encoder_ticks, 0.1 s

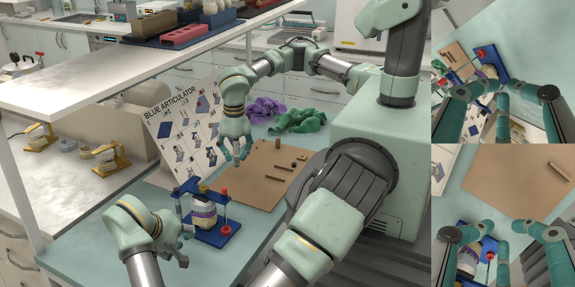R joints 96 31 -96 111 -119 104 43, 452 -110 147, 1 -1 -100, -100 -7 0, 29, tips 0 -23 147, 19 11 146, -19 11 147. L joints 24 53 -11 119 -119 107 106, 405 230 125, 9 -66 -74, -10 74 -67, 12, tips 0 15 147, 12 -7 146, -12 -7 147. Torso joints 447. Base. Camera -81 758 763, 50 -72 -48, -84 -54 -6
3142,2398,957,3312,693,3229,2541,29,0,-23,147,19,11,146,-19,11,147,2321,2647,1917,3407,691,3267,3255,12,0,15,147,12,-7,146,-12,-7,147,447,0,0,2048

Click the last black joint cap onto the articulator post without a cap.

3135,2516,930,3395,681,3205,2477,28,0,-23,147,19,11,146,-19,11,147,2321,2647,1917,3406,691,3267,3255,13,0,14,147,12,-7,147,-12,-7,147,447,0,0,2048
